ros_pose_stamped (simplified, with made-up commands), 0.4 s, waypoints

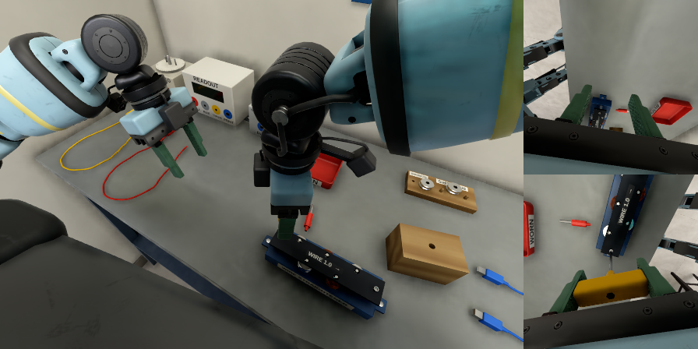R 380 68 154, 0 -1 -100, -94 -35 0, 75. L 419 270 156, -7 -34 -94, 98 -18 -1, 56. Base. Camera 175 27 484, 61 23 -76, 36 -93 0
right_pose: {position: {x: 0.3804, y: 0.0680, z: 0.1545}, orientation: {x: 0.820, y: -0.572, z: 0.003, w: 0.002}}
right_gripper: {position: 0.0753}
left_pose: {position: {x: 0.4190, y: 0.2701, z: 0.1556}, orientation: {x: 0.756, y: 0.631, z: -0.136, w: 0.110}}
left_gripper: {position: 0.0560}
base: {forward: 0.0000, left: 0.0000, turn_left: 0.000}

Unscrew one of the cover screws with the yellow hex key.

right_pose: {position: {x: 0.3805, y: 0.0690, z: 0.1469}, orientation: {x: 0.799, y: -0.601, z: 0.002, w: 0.002}}
right_gripper: {position: 0.0636}
left_pose: {position: {x: 0.4189, y: 0.2702, z: 0.1557}, orientation: {x: 0.756, y: 0.631, z: -0.136, w: 0.110}}
base: {forward: -0.0001, left: 0.0000, turn_left: 0.000}
